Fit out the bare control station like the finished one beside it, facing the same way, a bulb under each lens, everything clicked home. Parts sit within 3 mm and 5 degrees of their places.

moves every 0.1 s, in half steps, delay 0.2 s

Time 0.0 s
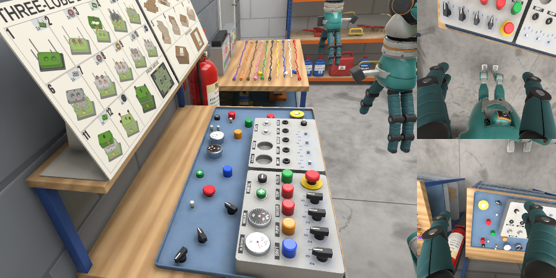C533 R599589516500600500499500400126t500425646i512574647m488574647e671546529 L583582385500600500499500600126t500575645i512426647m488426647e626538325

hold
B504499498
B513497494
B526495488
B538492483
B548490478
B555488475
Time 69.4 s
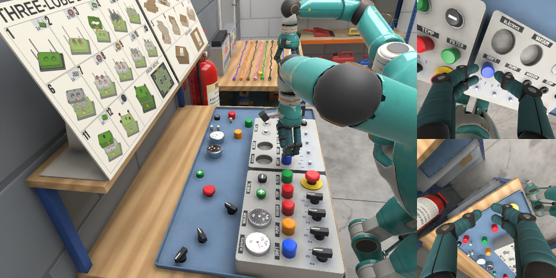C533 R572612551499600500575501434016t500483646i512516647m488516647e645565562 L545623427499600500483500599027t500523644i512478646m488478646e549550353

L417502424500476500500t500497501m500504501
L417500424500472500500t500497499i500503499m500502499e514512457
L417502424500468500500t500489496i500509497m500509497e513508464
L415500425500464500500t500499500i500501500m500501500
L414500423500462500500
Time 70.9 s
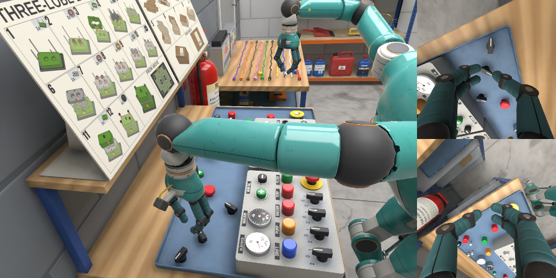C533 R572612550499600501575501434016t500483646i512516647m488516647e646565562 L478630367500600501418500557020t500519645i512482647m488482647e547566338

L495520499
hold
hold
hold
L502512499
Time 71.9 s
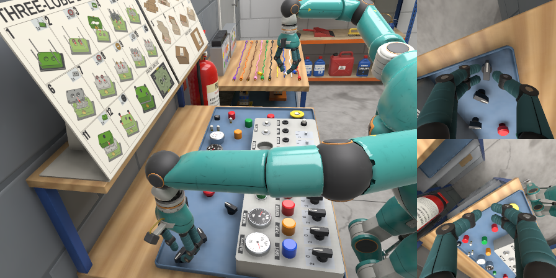C533 R572612550499600500575501434016t500483646i512516647m488516647e645565562 L473644362500600500416500555020t500519645i512482647m488482647e544575341

Lt500496500i500506500m500505500
Lt500496500i500506500m500505500
Lt500501500i500501500m500505500
Lt500497499i500503499m500502499
L500502500t500494497i500505497m500504497
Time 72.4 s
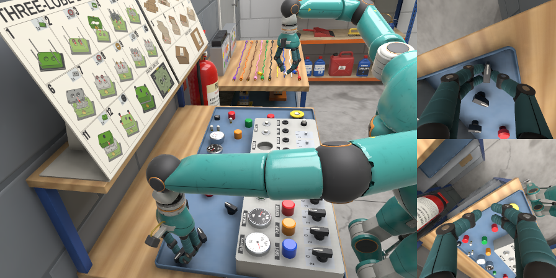C533 R572612550499600500575501434016t500483646i512516647m488516647e645565562 L473646362500600500416500555010t500515646i512488648m488488647e544576341

Lt500490496i500507497m500505497
hold
hold
L509478507500502500500
L521452515500506500500
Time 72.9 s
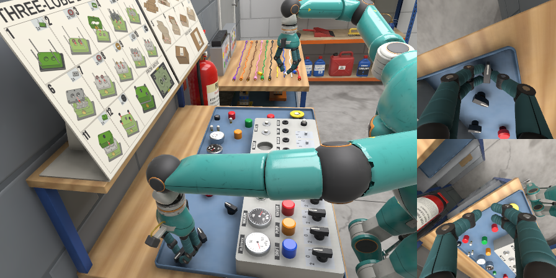C533 R572612550499600500575501434016t500483646i512516647m488516647e645565562 L473646362500600500416500555009t500515645i512489647m488488646e544576341

L549422536500512500500
L578406553502516499500
L595410565502526499500
L600430570500534500500e538446470
L604462573500540500500
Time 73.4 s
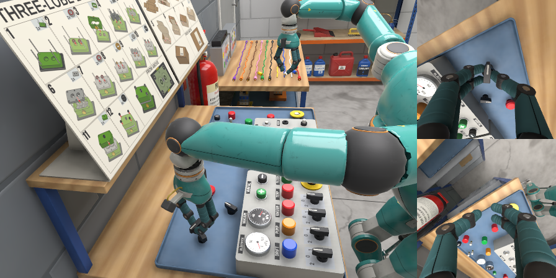C533 R572612550499600500575501434016t500483646i512516647m488516647e645565562 L486628371499600501423499564009t500514645i512489647m488488646e550565334

L604488573501544497500
L603498571501548497500
L602500574499548498500
L602500574499548498500
L602500574502548499500e494484522
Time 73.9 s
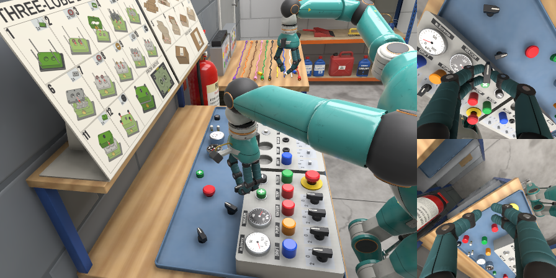C533 R572612550499600500575501434016t500483646i512516647m488516647e645565562 L515621390499600500455499589009t500514645i512489647m488488646e557557328

L603500571502546499500e491482528
L603500571501546497500e485482541
L601500572501542497500e482480552
L600502570500534500500e481478562
L593504566500526500500e482480567
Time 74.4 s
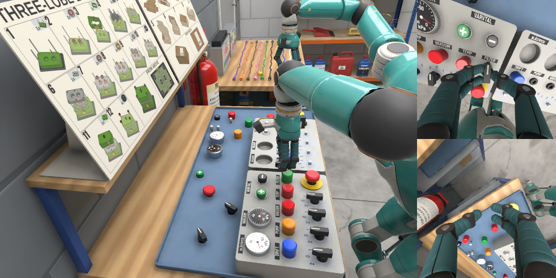C533 R572612550499600501575501434016t500483646i512516647m488516647e645565562 L543621410499600500498500600009t500514645i512489647m488488646e555552335

L581510557501518497500e483486566
L551524535501510497500e487498548
L523532514
L508526505502502499500
L501512502
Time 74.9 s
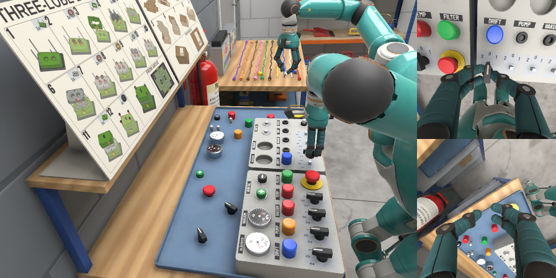C533 R572612551499600500575501434016t500483646i512516647m488516647e645565562 L564625424499600500516500599009t500514645i512489647m488488646e550548352

L500504500
hold
hold
L498502501499498503500
L497506502499498505500
L498510501498500504500
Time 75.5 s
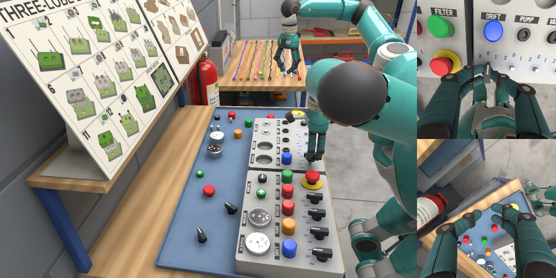C533 R572612550499600500575501434016t500483646i512516647m488516647e645565562 L564627424500600501517499599009t500514645i512489647m488488646e549549353

L500514500
L500516500
L500514500
hold
hold
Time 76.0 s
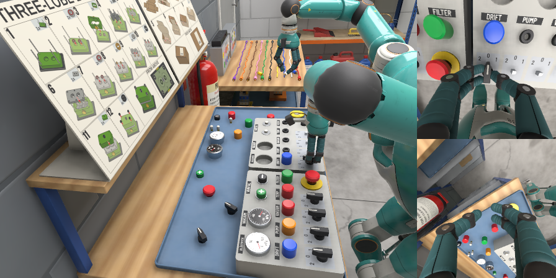C533 R572612550499600500575501434016t500483646i512516647m488516647e645565562 L564630424497600499516501599009t500514645i512489647m488488646e548550355

L500504500t500489495i500509496m500508497
L500508500t500478489i500517492m500516493
L500514500t500469481i500526486m500524488
L500520500t500468481i500526486m500525488
L501526497t500469481m500525488
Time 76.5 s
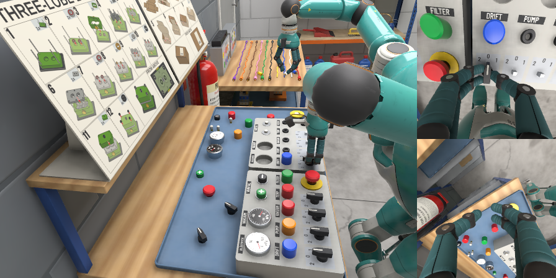C533 R572612550499600500575501434016t500483646i512516647m488516647e645565562 L564631424497600500516501599007t500514644i512489646m488489646e548551355

L501530497m500525487
L501528497
L501528497
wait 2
L501512497t500484493i500514495m500513495
L501500497t500501500i500501500m500501500
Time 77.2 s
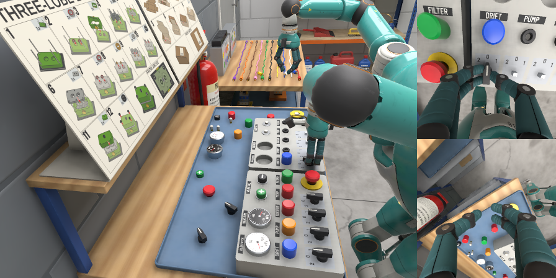C533 R572612550499600500575501434016t500483646i512516647m488516647e645565562 L564632425496600500516501599006t500512643i512489646m488489645e548551356

L499498498t500501500i500499500m500499500
L499494498t500499499
L493480500t500499499i500499499m500499499e509484495
L479464503t500501499i500498500m500498500
L447464509501500502500t500507500i500491500m500492500
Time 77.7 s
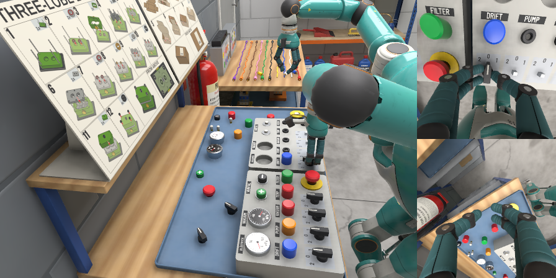C533 R572612550499600500575501434016t500483646i512516647m488516647e645565562 L564631424497600499517501599011t500516644i512488646m488487645e548551355

L414476512t500508501i500490501m500491501
L394492514t500506502
L386506517501502502500t500503501m500496501e487522513
L385518518t500502501e485524521
L382524517502502503500
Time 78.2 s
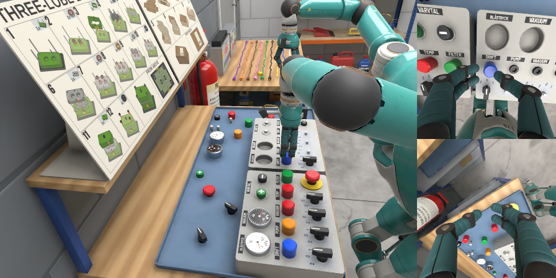C533 R572612550499600501575501434016t500483646i512516647m488516647e645565562 L543625427497600500517501599026t500522645i512479646m488479646e548551353

L384530516502502503500
L384534516502502503500
L383534519502502503500
L383534519503500505500
L391528516
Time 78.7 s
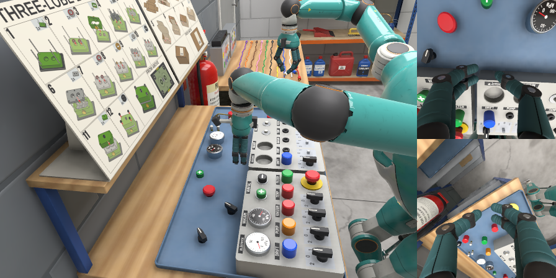C533 R572612550499600501575501434016t500483646i512516647m488516647e645565562 L511632432496600502518499598028t500523645i512478646m488478646e543561362

L398520517502502503500
L416514515
L439510511
L466504506
L488502503
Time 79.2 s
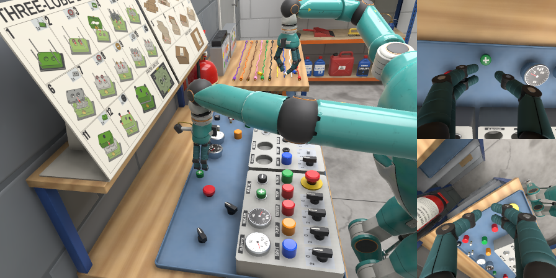C533 R572612550499600501575501434016t500483646i512516647m488516647e645565562 L484638436495600503519498598028t500523645i512478646m488478646e539574379

hold
hold
L501518502
L504536502
L504542502
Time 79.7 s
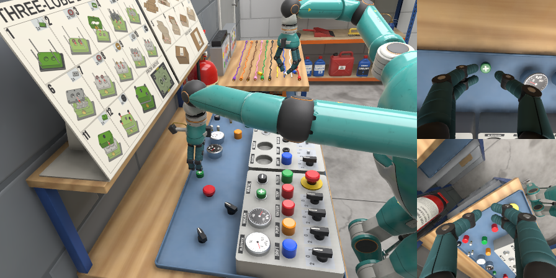C533 R572612550499600500575501434016t500483646i512516647m488516647e645565562 L481639437494600503519498598028t500523645i512478646m488478646e540576384

L501534502t500496500i500504500m500504500
L500522500t500495500i500505500
L500512500m500505500
L500506500t500495500i500505500m500505500
Lt500495500i500505500m500505500
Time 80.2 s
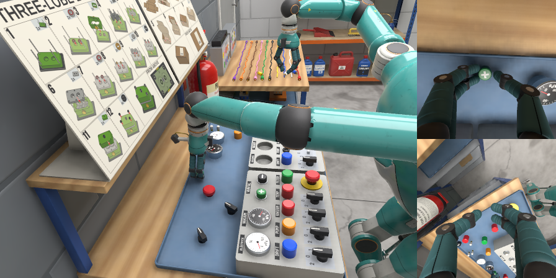C533 R572612550499600500575501434016t500483646i512516647m488516647e645565562 L482647437494600503519498598022t500520645i512481647m488481646e539581384

Lt500499500i500501500m500501500
Lt500497499i500502499m500502499
Lt500495497i500503498m500503498
hold
Lt500494498i500505499m500505499
hold
L501498502
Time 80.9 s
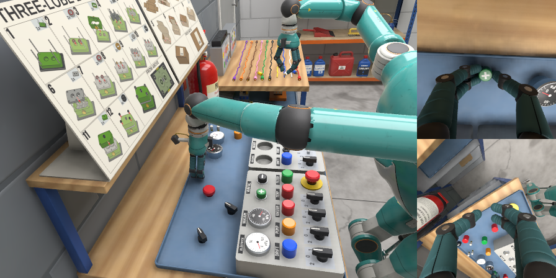C533 R572612550499600500575501434016t500483646i512516647m488516647e645565562 L482648437494600503519498598017t500518645i512483646m488483646e539581384

L507482503m500504499
L518460510e503464493
L543434528500502500500
L568418543498504501500
L586430554500506500500
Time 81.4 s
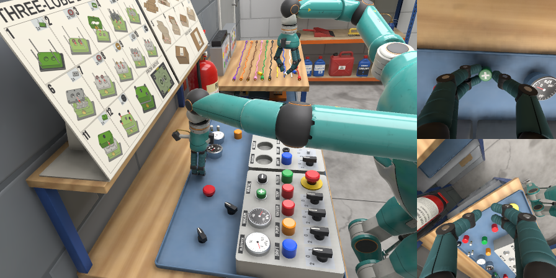C533 R572612550499600500575501434016t500483646i512516647m488516647e645565562 L484644438494600503519498598017t500518645i512483647m488484647e539577383

L595456557500506500500
L597480561499508498500
L598494563499510498500
L597500561499508498500
L596500559500508500500
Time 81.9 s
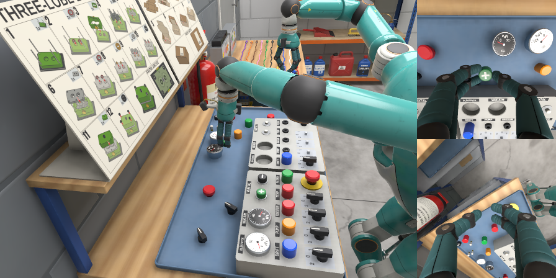C533 R572612550499600500575501434016t500483646i512516647m488516647e645565562 L507629452493600503525499597017t500518645i512483647m488484647e542564383

L596502559500506500500
L591502558499506498500
L569500545e516488539
L544500527
L522504513
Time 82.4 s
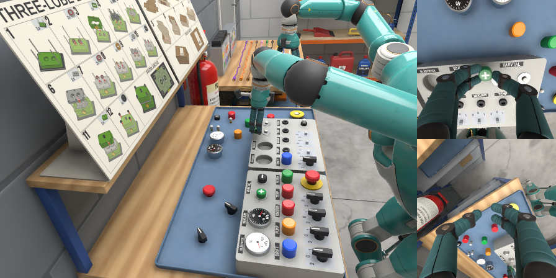C533 R572612550499600501575501434016t500483646i512516647m488516647e645565562 L534629469493600502532500595017t500518645i512483647m488484647e546560393

L507508503
hold
hold
hold
L499504498
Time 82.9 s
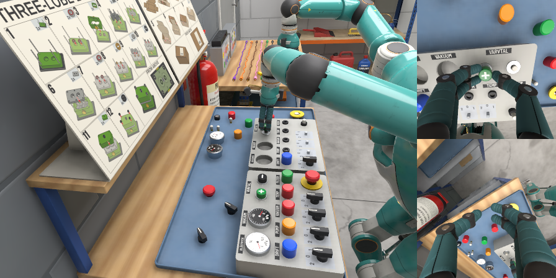C533 R572612550499600500575501434016t500483646i512516647m488516647e645565562 L540630472494600502532500595017t500518645i512483647m488484647e548559397

L499506498497500499500
L497508499
L500510500
L500512500
L500510500
hold
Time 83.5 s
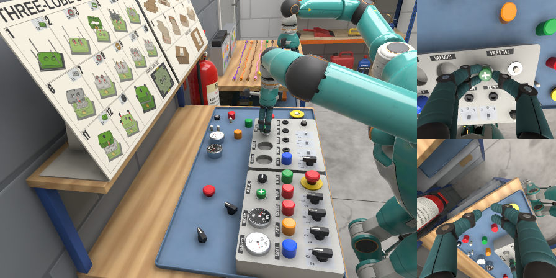C533 R572612550499600500575501434016t500483646i512516647m488516647e646565562 L540631472494600501532501595017t500518645i512483647m488484647e547560398

L500502500
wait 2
L500504500t500486495i500512496m500511496
L500508500t500475488i500521491m500520491
L500516500t500466479i500529485m500528486
L500522500t500466479
L499528498t500467480
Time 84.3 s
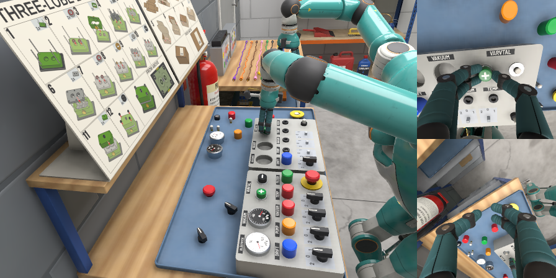C533 R572612550499600500575501434016t500483646i512516647m488516647e646565562 L540633472494600501532501595015t500516645i512485646m488484646e547561398

L499532498t500468481
L499532498t500467480i500527487
hold
hold
R500500496t500492500i500508500m500508500 L499514498t500482492i500514495m500514495
R501500486t500484500i500517500m500517500 L499500498t500501500i500501500m500501500
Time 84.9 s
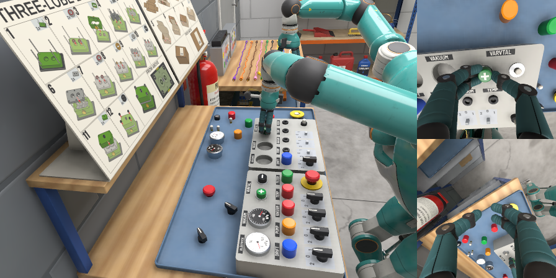C533 R572612550499600501575501434016t500483646i512516647m488516647e645565562 L540634472493600501532501595013t500515644i512485646m488485645e547562398

R506500471t500478500i500522500m500522500 L499498498t500502500i500499500m500499500
R509504457 L499496498t500502500i500498500m500498500
R514522445 L499480498t500502500i500497500m500497500
R516544437 L500460496500502500500
R517564434 L498432473
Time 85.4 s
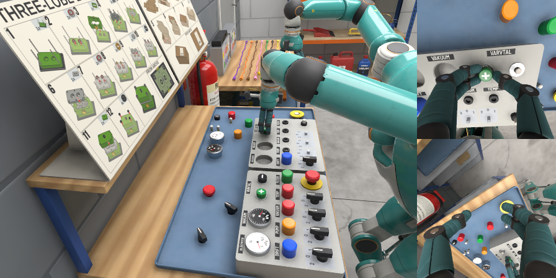C533 R574613543499600501575501434057t500462646i512536647m488536647e646564562 L540633472494600501532501595019t500519645i512483646m488483645e547561398

R517576434 L499416447500504500500t500502500i500497500m500498500
R515580440 L496422416500510500500t500503501i500497500m500497501e501450416
R512578451 L496440395499514498500t500500501i500501500m500501501
R508562467 L495468386498516497500t500495499i500505499m500503500
R505540481 L497490385498520497500t500498500i500502500m500502500
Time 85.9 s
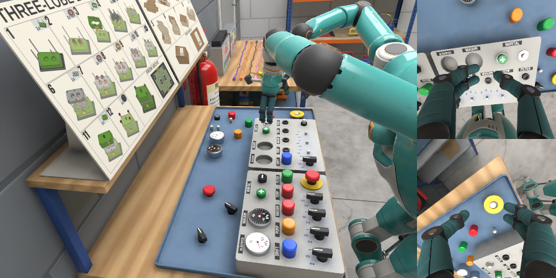C533 R578632525499600501575501434061t500460646i512538647m488538647e644566562 L539614458494600502538501593025t500521645i512479646m488479646e548551385

R502520492 L497500385496524498500t500492498i500505499m500505499
R501506497 L495500386496528498500t500501501i500499501m500500501e513506394
L496500388498530497500e522508393
L498502387498532497500t500504501e528514395
L497502385496532498500i500499500m500499500e536516397
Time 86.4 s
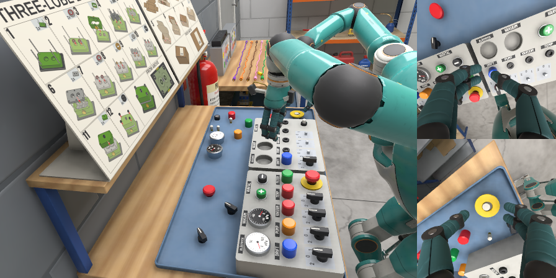C533 R579640521499600500575501434061t500460646i512538647m488538647e640567563 L537611426496600501557501582016t500516645i512483646m488483646e548550354

L495500386497532499500
L495502386498530497500
L496500388498528497500
L496500388499526498500
L496500388499522498500
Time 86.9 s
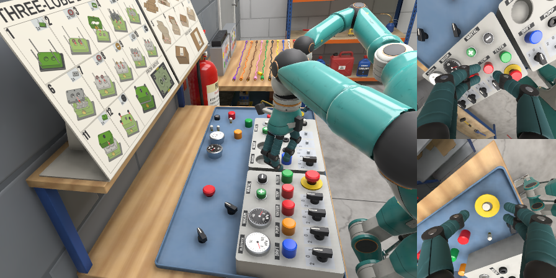C533 R579639522499600500575501434061t500460646i512538647m488538647e640567563 L536611394498600501579501562021t500520645i512482647m488482647e559556325

L496500388499516498500
L496500395497512499500
L496500419497510499500
L497500448
L499500475
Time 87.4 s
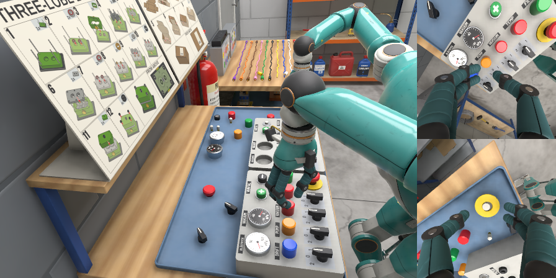C533 R579639521499600500575501434061t500460646i512538647m488538647e640567563 L535611364499600501588501547021t500520645i512482647m488481647e577562305

hold
hold
hold
R500516500499498498500
R501532497
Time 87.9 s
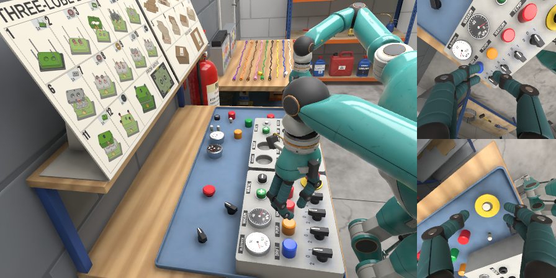C533 R579639522499600500575501434061t500460646i512538647m488538647e640567563 L534611359499600500589500546021t500520645i512482647m488481647e582563302

R499536498
R500530500t500504500i500496500m500496500
R500518500t500505500i500495500m500495500
R500510500t500505500
Rt500505500i500495500m500495500
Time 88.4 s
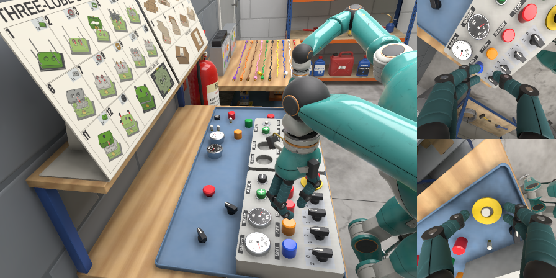C533 R579647521500600500576500435059t500461646i512537647m488537647e638569563 L534611359499600500589501546021t500520645i512482647m488481647e582563302

R500502500t500505500i500495500m500495500
Rt500501500i500495500m500495500
Rt500503500i500498500m500498500
Rt500508498i500496499m500496499
Rt500513497i500493498m500493498
hold
Rt500512497i500491498m500491498
R499496498
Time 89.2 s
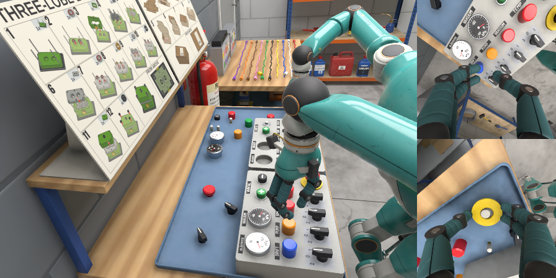C533 R579648521500600500576500435049t500467645i512532646m488532646e638569563 L534611360499600500589501546021t500520645i512482647m488481647e582563302

R499478491t500512498
R497454476
R495426440
R490412406
R486430387
R486460383498500501500e380498467
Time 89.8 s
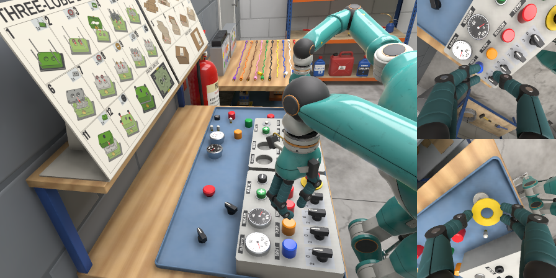C533 R578638515500600500576500435048t500467645i512532646m488532646e635568563 L535611360499600500589501546021t500520645i512482647m488481647e582563302

R487484389e384496458
R489498404 L500500500
R494514439
R497524472
R500522493
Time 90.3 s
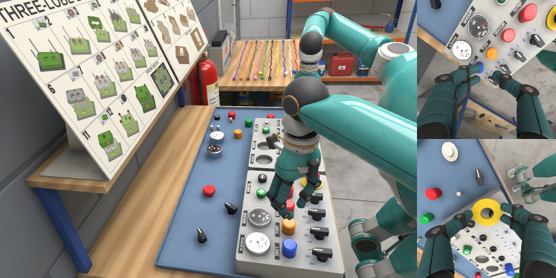C533 R575628485499600500576500435048t500467645i512532646m488532646e604568554 L534611359499600500589501546021t500520645i512482647m488481647e582563302

R500514500
hold
R500502500
hold
hold
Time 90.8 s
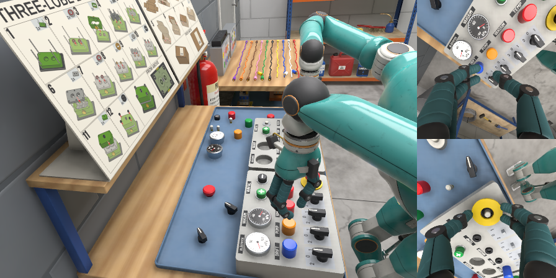C533 R574632481499600499576500435048t500467645i512532646m488532646e600570552 L534611360499600500589501546021t500520645i512482647m488481647e582563302

R501502497501500502500
R500504496
R499508498501500502500
R500512500
R500510500
hold
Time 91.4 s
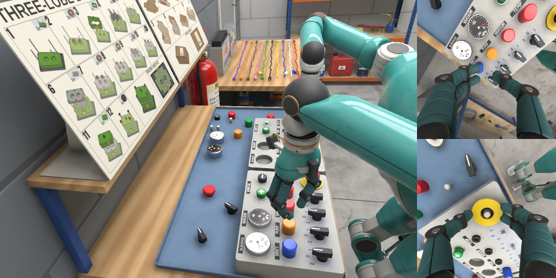C533 R574633481498600500576501435048t500467645i512532646m488532646e599571552 L534611359499600500589501546021t500520645i512482647m488481647e582563302

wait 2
Rt500506499i500496500m500496500
Rt500499500i500499500m500499500
Rt500498500i500502500m500501500
Rt500497500i500503500m500503500
Rt500497500i500504500m500504500
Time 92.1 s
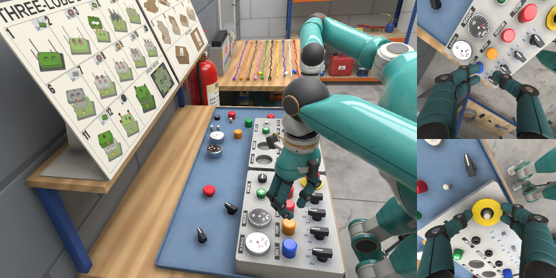C533 R574634481498600500576501435050t500466646i512533647m488533647e599571552 L534611360499600500589501546021t500520645i512482647m488481647e582563302

Rt500495500i500505500m500506500
Rt500496500
Rm500503500
hold
Ri500501500
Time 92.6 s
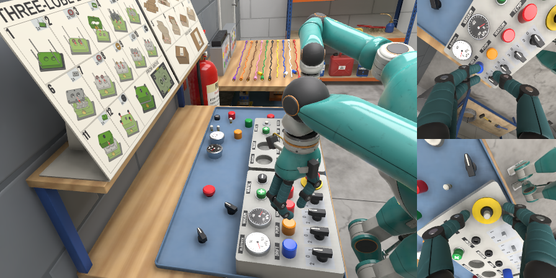C533 R574634481498600500576501435060t500461646i512537647m488538647e599571552 L534611359499600500589501546021t500520645i512482647m488481647e582563302

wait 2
R500490500
R500472500
R497458502
R488454507
R471464517500498500500
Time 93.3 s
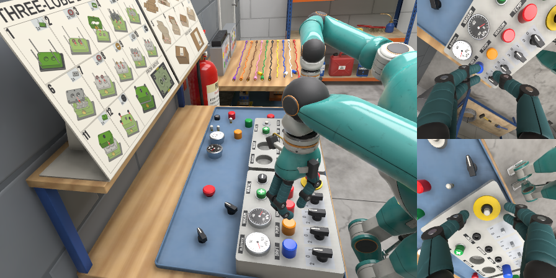C533 R574630481498600500576501435062t500460646i512539646m488539647e599570552 L534611360499600500589501546021t500520645i512482647m488481647e582563302

R447484532
R429498540500496500500t500508500i500492500m500492500e504502502
R418500547500494500500t500512500i500488500m500488500
R415498549500494500500t500512500i500488500m500488500
R415500549502492499500t500512500i500488500m500488500
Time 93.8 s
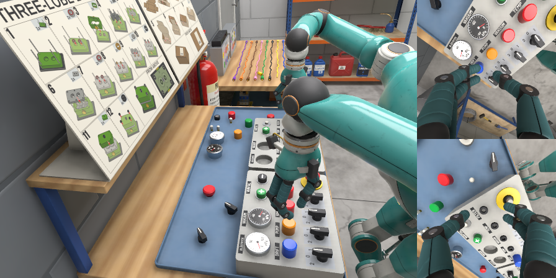C533 R561624488498600499577501437056t500463646i512536647m488536647e601568552 L534611360499600500589501546021t500520645i512482647m488481647e582563302

R415500549503492501500t500512500i500488500m500488500
R415502549501490502500t500502500i500499500m500499500
R415502549500490500500t500506498i500496499m500496499
R415500549500492500500t500505500i500495500m500495500
R414506547501494502500t500506499i500495499m500495499
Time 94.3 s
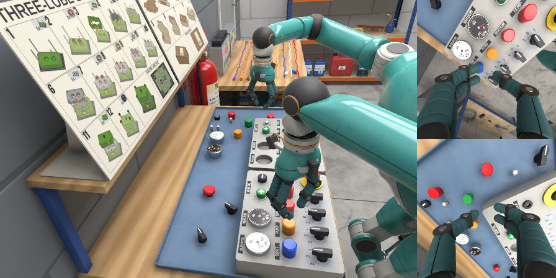C533 R537624502499600500582500443028t500477646i512522647m488522647e596572550 L534611359499600500589501546021t500520645i512482647m488481647e582563302

R414518547501494502500t500507498i500494499m500494499e461512470
R422538545t500500501i500499500m500499500e464518470
R434560537501496502500t500503500i500498500m500497500e465528472
R454566525t500498502i500500501m500500501
R477550512t500503499i500498500m500498500
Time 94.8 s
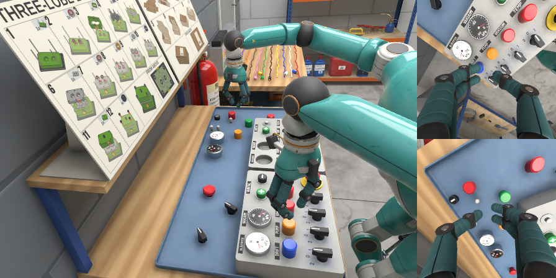C533 R515630515500600499585500448016t500484645i512517646m488517646e586576543 L534611359499600500589501546021t500520645i512482647m488481647e582563302

R493528504t500499500i500500501m500500501
R498512501t500499500
hold
R500500500
hold
